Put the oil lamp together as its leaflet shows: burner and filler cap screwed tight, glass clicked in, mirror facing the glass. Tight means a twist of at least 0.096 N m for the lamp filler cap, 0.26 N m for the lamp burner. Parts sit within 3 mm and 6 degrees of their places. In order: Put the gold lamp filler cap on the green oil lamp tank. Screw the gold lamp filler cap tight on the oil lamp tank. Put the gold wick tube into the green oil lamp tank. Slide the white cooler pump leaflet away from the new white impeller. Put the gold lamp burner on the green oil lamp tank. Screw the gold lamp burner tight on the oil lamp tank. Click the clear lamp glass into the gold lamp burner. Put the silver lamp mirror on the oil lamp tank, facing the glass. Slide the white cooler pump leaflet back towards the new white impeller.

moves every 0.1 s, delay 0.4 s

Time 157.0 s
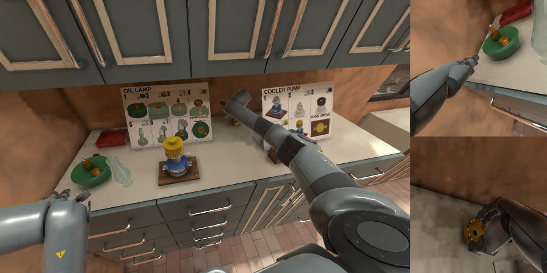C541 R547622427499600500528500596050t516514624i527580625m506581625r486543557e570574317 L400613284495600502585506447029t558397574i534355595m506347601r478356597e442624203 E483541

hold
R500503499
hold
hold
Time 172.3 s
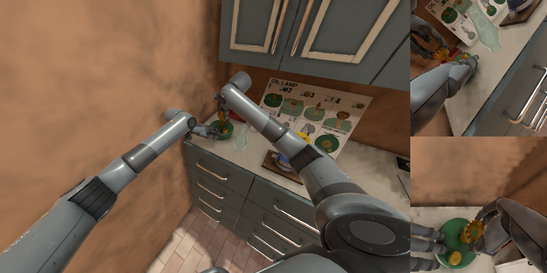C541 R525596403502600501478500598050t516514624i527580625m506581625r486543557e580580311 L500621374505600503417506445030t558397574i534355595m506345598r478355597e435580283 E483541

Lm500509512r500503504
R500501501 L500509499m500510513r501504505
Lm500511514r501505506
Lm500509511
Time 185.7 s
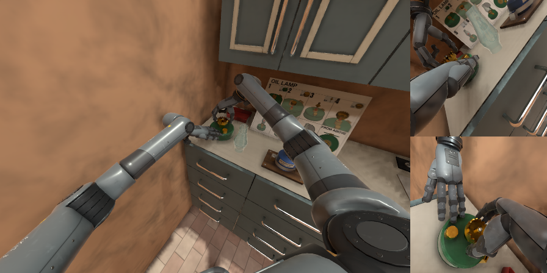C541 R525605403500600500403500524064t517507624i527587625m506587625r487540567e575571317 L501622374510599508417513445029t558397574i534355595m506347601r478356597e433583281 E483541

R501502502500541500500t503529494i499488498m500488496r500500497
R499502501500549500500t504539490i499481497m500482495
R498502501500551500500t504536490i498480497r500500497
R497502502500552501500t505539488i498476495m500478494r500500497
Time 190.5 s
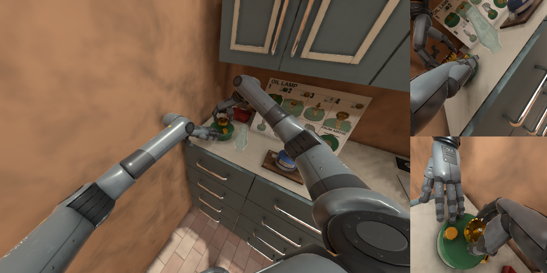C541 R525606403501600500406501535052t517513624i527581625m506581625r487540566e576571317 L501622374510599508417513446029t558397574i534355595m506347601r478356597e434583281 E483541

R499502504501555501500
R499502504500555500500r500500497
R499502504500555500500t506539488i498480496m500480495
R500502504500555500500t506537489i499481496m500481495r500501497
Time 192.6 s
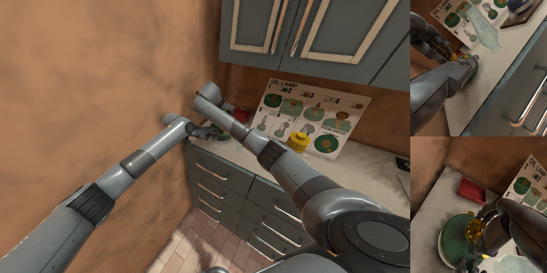C541 R525606404500600501578500563054t516511624i527582625m506582625r486543556e559580317 L501622374510599508417513446029t558397574i534355595m506347601r478356597e433583281 E483541

R501502501500447501500t500501500r500499505
R501502502499447501500t500502500i500499500r500500504 Lm500524519
R502502502499448500500m500499500
R501501503499448501500
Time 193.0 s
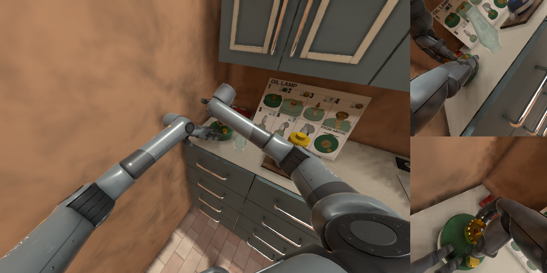C541 R525606404501600500519500598067t516505624i527588625m506588625r487541561e576582312 L500622374510599508417513445029t558397574i534355595m506348602r478356597e433583281 E483541

R501502503499448501500
R500501503499449501500
R500502503499452500500
R499501502500466501500 Lm500523519
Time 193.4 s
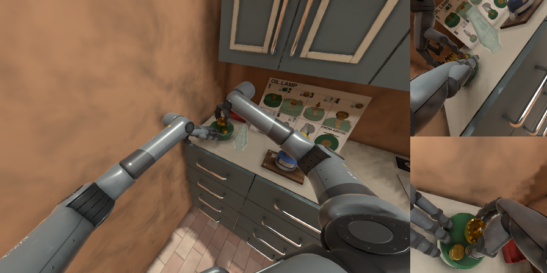C541 R525606403501600500444501583065t516506624i527587625m506587625r487540566e585578310 L500622374510599508417513445028t558397574i534355595m506348602r478356597e433583281 E483541

R499501501500485501500
hold
hold
Rt500501500i500499500m500499500
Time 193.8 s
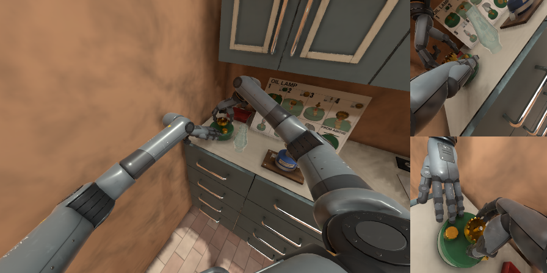C541 R525606404501600500403501523064t517506624i527587625m506587625r487540566e575569318 L500622374510599508417513445029t558397574i534355595m506348602r478356597e433583281 E483541

R500502502499502500500t500507500i499494500m500493500
R500502502499503500500t500512500i499488500m500488500
R501502502500507500500t500512500i499489500m500488500
R501502503500524499500t500502500i500500499m500499499
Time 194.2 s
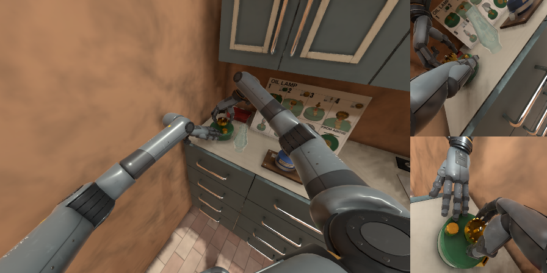C541 R525606403500600501400500510064t517506624i527587625m506587625r487540566e571567320 L500622374510599508417513445029t558397574i534355595m506347601r478356597e433583281 E483541

R502502503500542499500t502517498i500495499m500494498r500501498
R501502502500551500500t503532493i499487498m500487496r500500497
R499502501501553501500t503538490i499481498m500482495
R498502502501554501500t503536490i498480497r500500497
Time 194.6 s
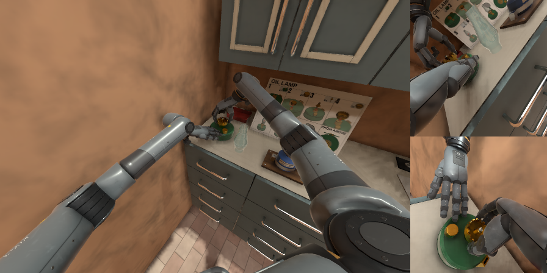C541 R525606403500600500401500515051t516512624i527580625m506580625r487540566e573568319 L501622374510599508417513446029t558397574i534355595m506347601r478356597e433583281 E483541

R498502503500555501500t504539488i498476496m500478494r500500497
R498502503500555501500
R499502504500555500500r500500497
R499502504500556500500
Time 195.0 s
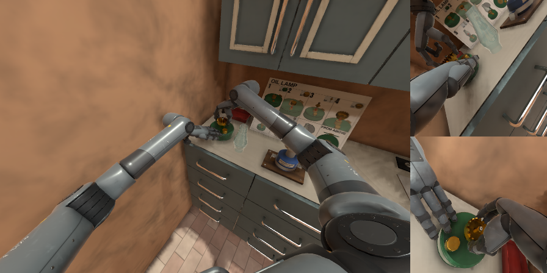C541 R525606403501600500433501575049t517515624i527582624m506581625r487540564e585576311 L500622374510599508417513445029t558397574i534355595m506347601r478356597e433583281 E483541

R499502504500555500500t505538489i498480496m500481494r500501497
R499502504500555499500t505536490i499482496m500483495
R499501503500553499500t505534492i499484497m500484496
R499501503500535499500t506532492m500485496r500501499
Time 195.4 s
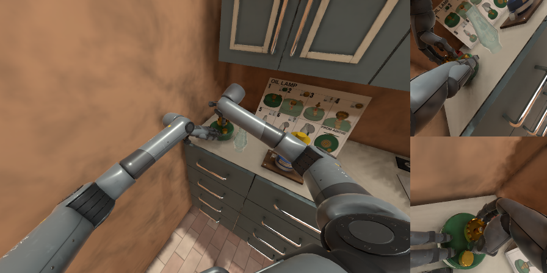C541 R525606403499600500508501600049t515514624i527580625m506579625r487540560e580580311 L500622374510599508417513445029t558397574i534355595m506347601r478356597e433583281 E483541

Rt506531493i499485498m500486496
R500501502499503499500r500501499
Rr500501499
Rt506533492m500485496
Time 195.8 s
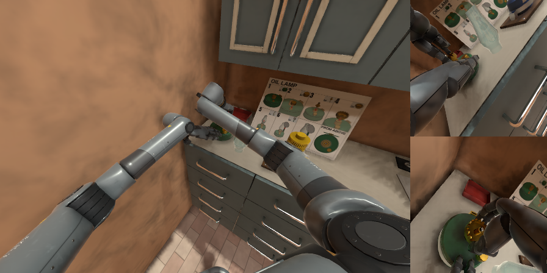C541 R525606404499600500578500563049t514513624i526579625m506579625r487541558e559580317 L501622374510599508417513445029t558397574i534355595m506347601r478356597e433583281 E483541

R501501502t504527495i499487498m500488497 Lm500523519
R501501502499499500500t502510499i500495499m500495499
R501501503499497500500t500499500i500501500m500501500
R500501503499492500500t500499500i500501500e511499499
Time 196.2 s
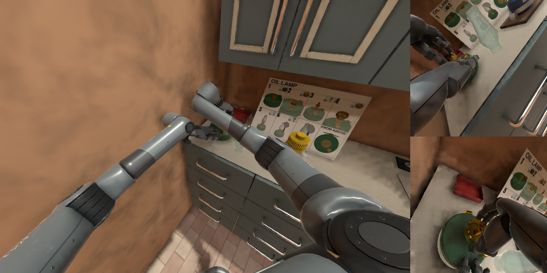C541 R524606404500600501585500553049t515513624i527579625m506579625r486542557e555578318 L500622375510599508417513445029t558397574i534355595m506347601r478356597e433583281 E483541

R500501502500485500500t500499500i500502500m500502500
R500502501499470500500t500499500i500503500m500502500
R500502501499456500500t499496500i500505500m500505500r500499502
R501502501499449500500t500493500i501507500m500508500r500499505
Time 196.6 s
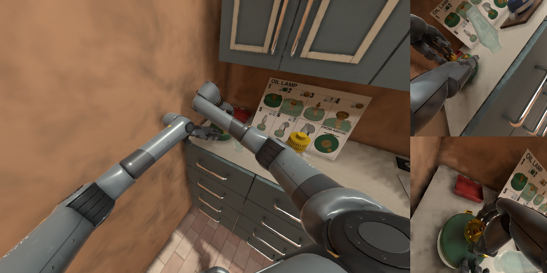C541 R525606404500600500584500555051t516512624i527580625m506579625r486543556e556579318 L501622374510599508417513445029t558397574i534355595m506347601r478356597e433583281 E483541

R501502501499447500500t501496500i500504500m500505500r500499505e544498486
R501502501499448500500t501499500i500501500m500501500r500499505
R501501501499448501500r500499505
R501502502499447501500r500499505
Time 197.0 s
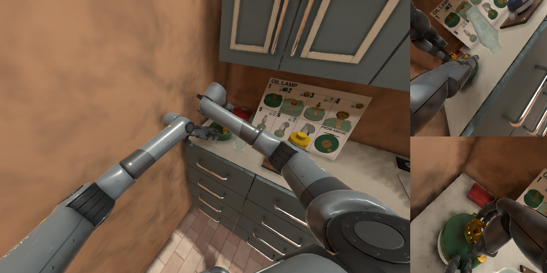C541 R525606404500600500555500584057t516509624i527583625m506583625r486543556e568581315 L501622374510599508417513446029t558397574i534355595m506347601r478356597e433583281 E483541

R501501503500447501500t500501500
R501501503500448501500
R501501503499448501500
R501501503499449500500
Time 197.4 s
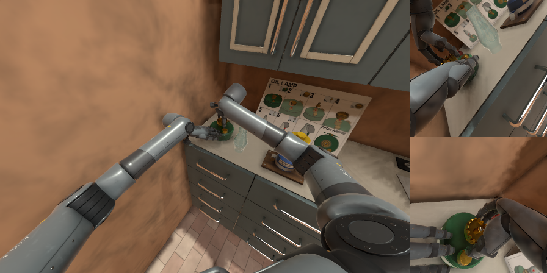C541 R525606403501600499480501598065t517506624i527587625m506587625r487541563e584579310 L500622374510599508417513445029t558397574i534355595m506347601r478356597e433583281 E483541

R500501503499451501500 Lm500522519
R499501502499466501500
R498501501499485501500
hold
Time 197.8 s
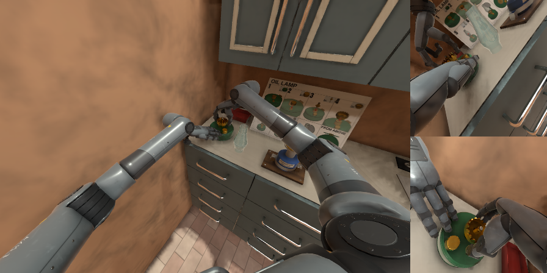C541 R525606403501600500417501556064t517506624i527587625m506587625r487540566e583573313 L500622374510599508417513445029t558397574i534355595m506347601r478356597e433583281 E483541

hold
Lm500524520
hold
Rt500504500i500496500m500496500
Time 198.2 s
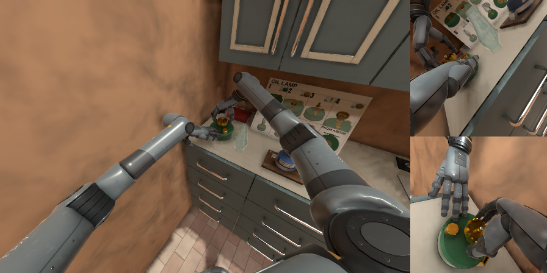C541 R525606403500600500400500510064t517506624i527587625m506587625r487540566e571566319 L501622374510599508417513446029t558397574i534355595m506346601r478356597e434583281 E483541

R501502502500501500500t500509500i499491500m500490500 L498515499
R501502502500502500500t500512500i499488500m500488500 L498516499m500524520
R500502503500503500500t500501500i500500499m500499500 L498517498
R501502503500510499500t501511499i500496499m500495498r500500499 L497518498
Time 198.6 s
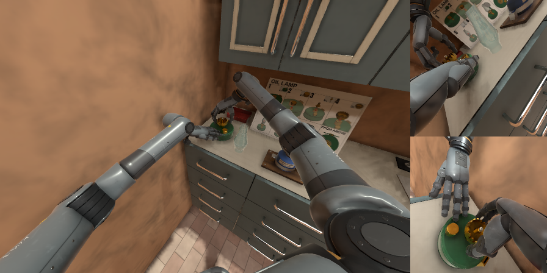C541 R525606403500600500400500510064t517506624i527587625m506587625r487540566e571566320 L500622374510599508417513445029t558397574i534355595m506347601r478356597e433583281 E483541

R501502503500528499500t502527495i499490499m500489496r500500497
R500502502500544500500t504539490i499481498m500482495
R500502502500550502500r500500497
R499502502500552502500t504539488i498477496m500478494r500500497
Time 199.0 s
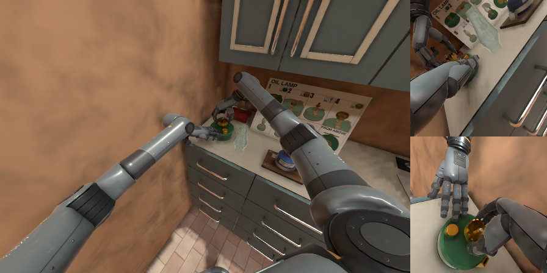C541 R525606403500600500401500512052t516512624i527580625m506581626r487540566e572567319 L501622375510599509417513446029t558397574i534355595m506347601r478356597e434583281 E483541

R498502503500553501500t504539488
R498502503500554501500r500500497 Lm500525521
R498502503500554500500m500479494r500500497
R498502503500555500500t505538489i498479496m500480495
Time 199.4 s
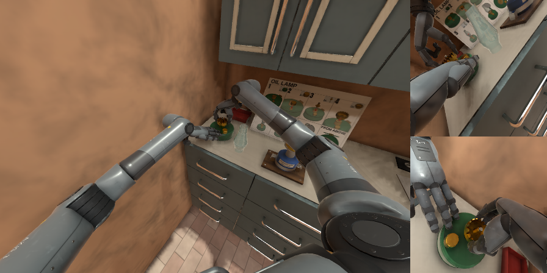C541 R525606403501600500422501563049t516515624i527581625m506580624r487540563e584574312 L500623375511599509417514445029t558397574i534355595m506346601r478355597e433584281 E483541

R498502504500555500500t505536490i498481496m500481495r500501498 Lm500526521
R498502504500555500500t506534491m500482495r500501498
R499502504500555499500t506532492i499483497m500483496
R499502503500552499500t506531493i499484498m500484496r500501499e447488515 Lm500526522
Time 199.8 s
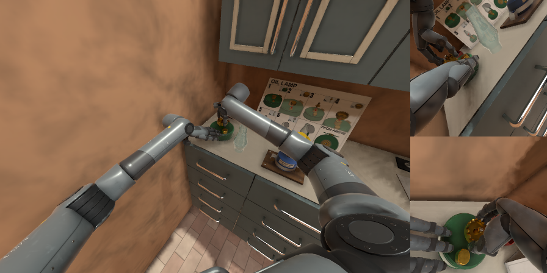C541 R525606403500600499490501600049t515515624i527580625m506580624r487540560e584578311 L500623375511599509417514445029t558397574i534355595m506346601r478355597e433584281 E483541

R498501503500533499500t506531493i499485498m500485496
Rr500501499
R500501502 Lr500499499
hold
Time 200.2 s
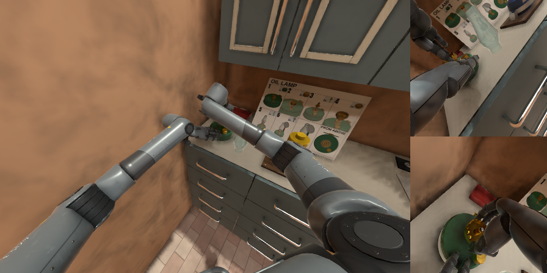C541 R525607404499600500566501576049t515514623i526579625m506579625r487541557e565580317 L500623375511599509417514445029t558397574i534355595m506347601r478355597e433584281 E483541

Rt504525495i499487498m500488497 Lr500501500
Rt501509499i500496499m500496499 Lr500500499
R501502502500497500500t500499500i500501500m500501500 Lr500501500
R501502502500491500500t500499500i500501500m500501500
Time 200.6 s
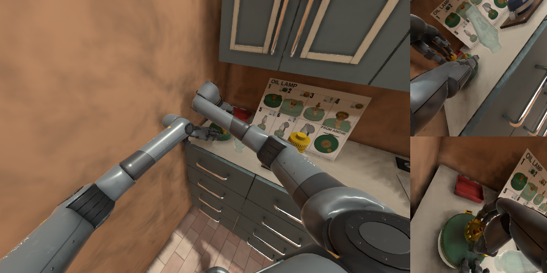C541 R524607404500600501584500554049t516514624i527580625m506580625r486543556e557577319 L500623375511599509417514445029t558397574i534355595m506346600r478355597e433584281 E483541

R500502502499484499500t499498500i500501500m500502500 Lm500528522
R500502502499470499500t499498500i500502500m500502500 Lr500500501
R501503502499456500500t500494500i500505500m500505500r500499502
R502503501499448500500t500493500i501507500m500507500r500499505e550503485 Lm500528522
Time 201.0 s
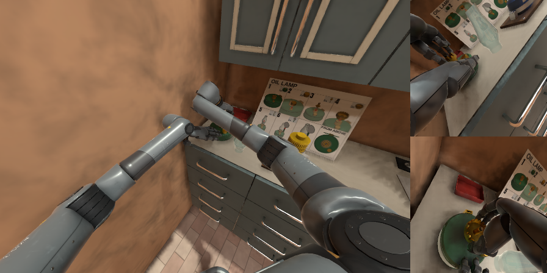C541 R524607404500600500583500555051t516513623i527581625m506581625r486543556e557577318 L501623374511599509417514445029t558397574i534355595m506346600r478355596e433584281 E483541

R501502501500447500500t501496500i500505500m500504500r500498508
R500502501500447501500t501499500i500501500m500501500 Lm500528522
R501502502499447501500t501501500i500498500r500499505
R502502502499448500500m500499500r500500503
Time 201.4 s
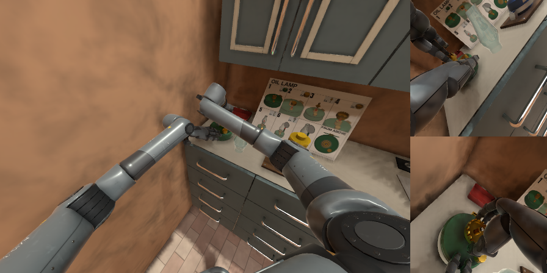C541 R524607404500600500553500585058t516510624i527584625m506584625r486542556e569580315 L501623374511599509417514445029t558397574i534355595m506346600r478355597e433584281 E483541

R502502503499448500500t500501500 Lm500529522
R501502503499448501500
R501502503499448501500
R501502503499449501500
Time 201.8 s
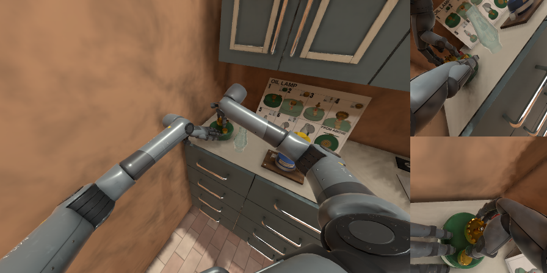C541 R524607403501600500478500598065t517506624i527588625m506588625r487540564e585578310 L501623375511599509417514445029t558397574i534355595m506347601r478355597e433584281 E483541

R500502503499453501500 L497517498
R499501502499468501500 Lm500528522
R499501502499486500500
hold
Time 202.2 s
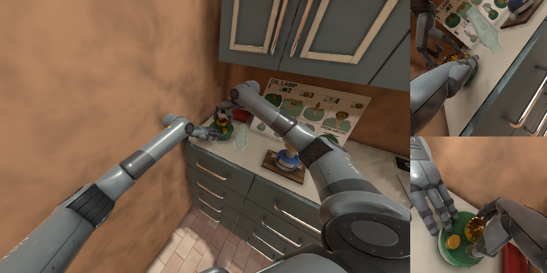C541 R525607403502600500416501554064t517506624i527587625m506587625r487540566e584572313 L501623375511599509417514445029t558397574i534355595m506347601r478356597e433584281 E483541

hold
hold
hold
R500502503500501500500t500503500i500497500m500497500
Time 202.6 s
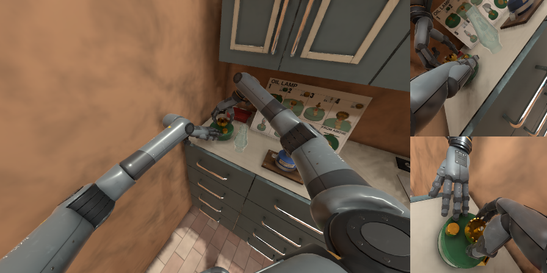C541 R525607403500600500400500510064t517506624i527587625m506587625r487540566e572566320 L501623374511599509417514446029t558397574i534355595m506347601r478356597e433584281 E483541

R500502503500502500500t500509500i499492500m500491500
R500502502500503500500t500512500i499489500m500488500 Lm500528522
R500503502500507500500t500501500i500501500m500499500
R501503503500524500500t501509500i500498500m500497499r500500499 Lm499527522
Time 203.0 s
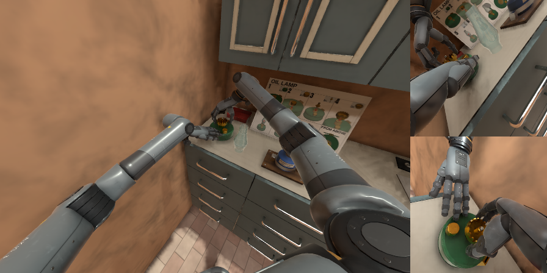C541 R525607403500600500400500510064t517506624i527587625m506587625r487540566e571566320 L501623375511599509417514445029t558397574i534355595m506347601r478356597e433584281 E483541

R501503503500542500500t502525496i499491499m500490497r500500497
R500502502500550501500t503538490i499481497m500482495
R498502501500551501500i498480497r500500497
R497502502500553501500t505539488i498476495m500478494r500500497
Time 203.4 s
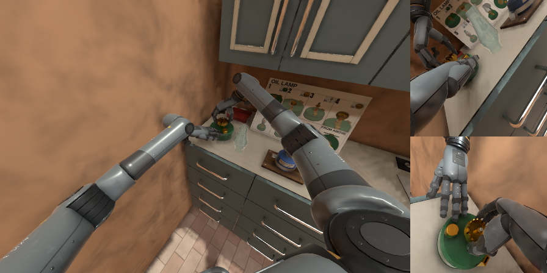C541 R525607403500600501401500515052t517512624i527581625m506581625r487540566e573567319 L501623374511599509417514446029t558397574i534355595m506347601r478356597e433584281 E483541

R497502503501554501500i498476495
R498502503501555501500r500500497
R498502503500555500500t507539488i498478496m500480494
R497502504500554500500t506537489i498479496m500481494r500501497e465504514 L497517499
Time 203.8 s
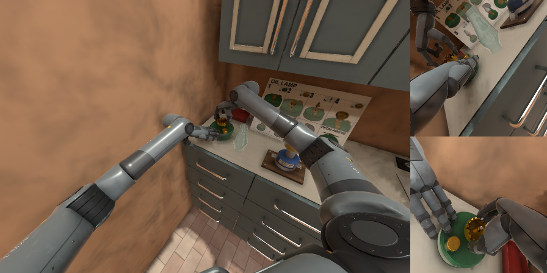C541 R525607403501600500433501574049t515516624i527582625m506581624r487540563e586574311 L500623375511599509417514445029t558397574i534355595m506347601r478356597e433584281 E483541

R497502504501555500500t506535490i498480496m500482495e457500516
R498502504501555500500t506534491i498481497m500483496r500501498
R499501504500554499500i498482497r500501498 Lm499528522
R499501504499537499500t507534492m500484496
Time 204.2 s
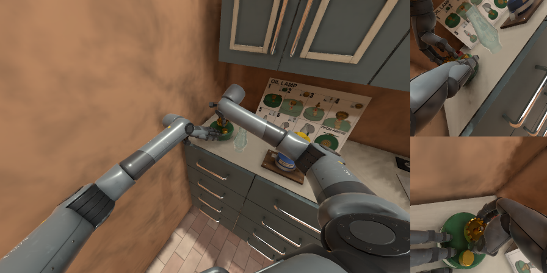C541 R525607403500600499507501600049t515515624i527581625m506580624r487541560e582578312 L501623375511599509417514445029t558397574i534355595m506347601r478356597e433584281 E483541

R499501503500515499500t507533492r500501499
Ri498483497
R501501503m500485496
Rt504528494i499485498m500487497
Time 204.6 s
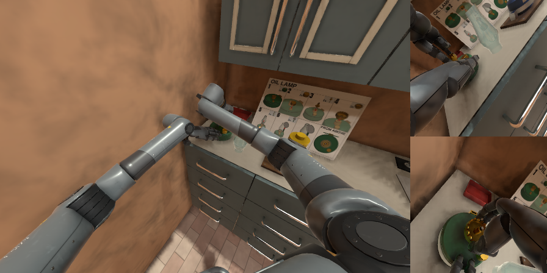C541 R524607404499600500577501564049t515514623i527580625m506579624r487542557e562578318 L501623375511599509417514445029t558397574i534355595m506347601r478356597e433584281 E483541

Rt501512499i499494500m500495499 L497517498
R501501503499498499500t499500500i500501500m500501500
R501501503499492499500t500499500i500501500m500501500
R500502503499486500500t500499500i500502500m500502500
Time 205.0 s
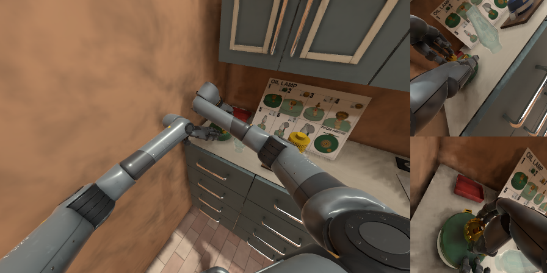C541 R524607404500600501584500554049t517514624i527580625m506579625r486543556e557577319 L500623375511599509417514445029t558397574i534355595m506347601r478356597e433584281 E483541

R500503502499472500500t500499500i500502500m500502500
R501502502500458500500t500496500i500504500m500504500r500500501e545505489 Lm499529523
R501502501500450500500t500492500i501506500m500508500r500499505
R501503501499447500500t500494500i500504500m500506500r500497506
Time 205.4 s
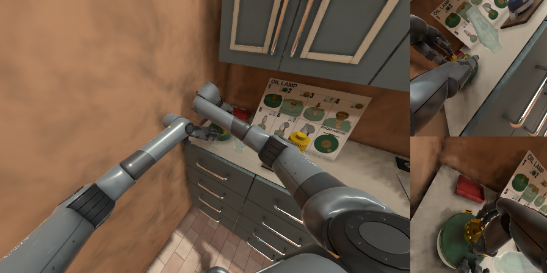C541 R524607404500600500582500558053t516511624i527582625m506580625r486543556e559577318 L501623375511599509417514445029t558397574i534355595m506347601r478356597e433584281 E483541

R501503502499447500500t500498500i500501500m500502500r500498507
R501502502499447500500t500501500r500499505e531490489
R501502502499448500500t500502500r500500504
R502502502499447501500
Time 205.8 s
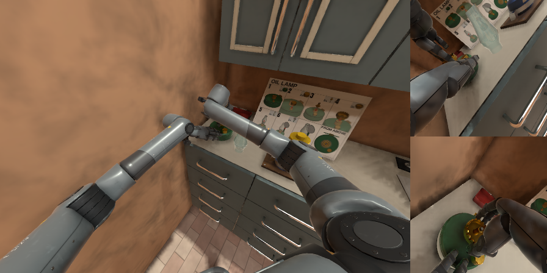C541 R524607404500600501540499592061t516508624i527586625m506585625r487542558e574579314 L501623375511599509417514445029t558397574i534355595m506347601r478356597e433584281 E483541

R502502503499447501500
R501502504499448501500r500500501
R500502504499450501500
R500502503499451500500 Lm499529522
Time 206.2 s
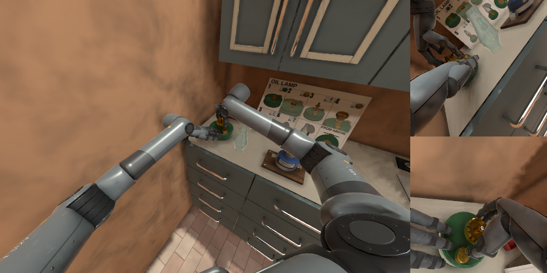C541 R525607403502600500463500593065t516506624i527587625m506587625r487540565e587575310 L501623375511599509417514445029t558397574i534355595m506347601r478356597e433584281 E483541

R500501502499464500500
R499501502499483501500
hold
hold
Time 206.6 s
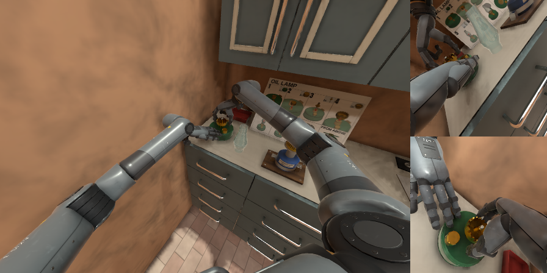C541 R525607404501600500409501542064t516506624i527587625m506587625r487540567e581570315 L501622375511599509417514445029t558397574i534355595m506347602r478356597e433584281 E483541

hold
R499502502t500504500i500496500m500495500 Lm499528521
R499502502500502500500t500510500i499490500m500489500
R500502503500503500500t500511500i499489500m500488500
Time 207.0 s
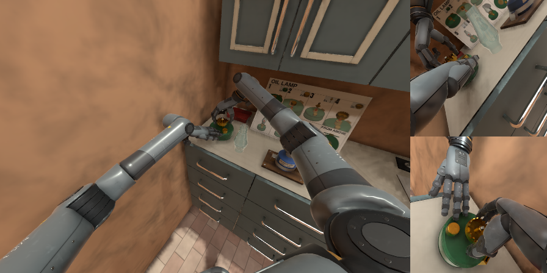C541 R525607404500600500400500510064t516506624i527587625m506587625r487540567e572565320 L501622375511599509417514446029t558397574i534355595m506347602r478356597e433584281 E483541

R500502503500507500500t500505500i499494500m500499500
R501502503500524499500t501508499i500498499m500497498r500500499
R501502503500542500500t502525496i499491499m500490497r500500497
R500502502500550501500t503538490i499482497m500482495e532521479
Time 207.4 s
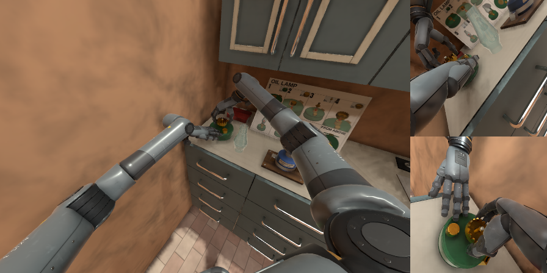C541 R525607403500600500401500511057t516510624i527583625m506583625r487540567e572566320 L501622375511599509417514446029t558397574i534355595m506347602r478356597e433584281 E483541

R499502502500552501500t503537490i499481497m500482495r500500497 Lm499528521
R498502503500553501500t504539488i498477496m500477494r500500497e508517489
R498502503500554501500r500500497 Lm499527521
R498502503500554501500r500500497
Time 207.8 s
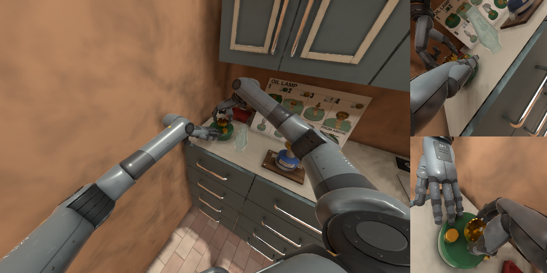C541 R525607404501600500410501543051t517514624i527581625m506581624r487540566e582570315 L501623375511599509417514446029t558397574i534355595m506347601r478356597e433584281 E483541

R498502504500555500500m500479494r500500497 Lm499528522
R499502504500556500500t505537489i498480496m500480494
R498502504500556500500t505535491i499482497m500481495r500501498e458497516 L496517498m499527522
R499502504500555499500t505533492i499483497m500483495r500501498e452491517 Lm499527522
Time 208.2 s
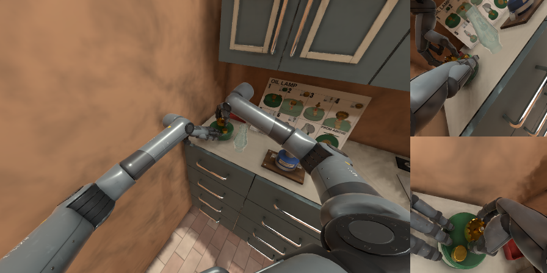C541 R524607403500600500467500594049t516515624i527580625m506580625r487540562e586577310 L501622375511599509417514445029t558397574i534355595m506347601r478356597e433584281 E483541

R499502503500554499500t505531492i499484497e445489516 Lm499528522
R499501503500537499500t505530493m500484496r500501499 Lm499528522
R499501502499516499500i499485497
Rt506531493i499484497r500501499 Lm499528523
